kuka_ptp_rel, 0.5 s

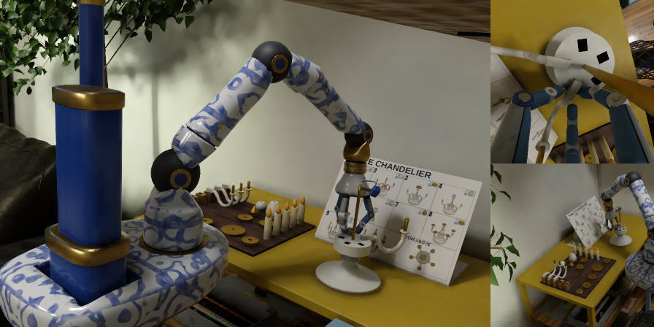R joints 29 33 3 95 -11 56 -145, 463 -249 127, -13 -9 -99, -56 83 0, 28, tips 0 -25 147, 18 11 145, -18 10 145. Torso joints 508. Base. Camera -631 -772 582, 75 62 -25, 65 -76 7

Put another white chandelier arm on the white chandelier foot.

PTP_REL {A1 -0.41, A2 -2.55, A3 0.25, A4 -2.00, A5 0.72, A6 4.77, A7 1.06}
GRIP(33.3)
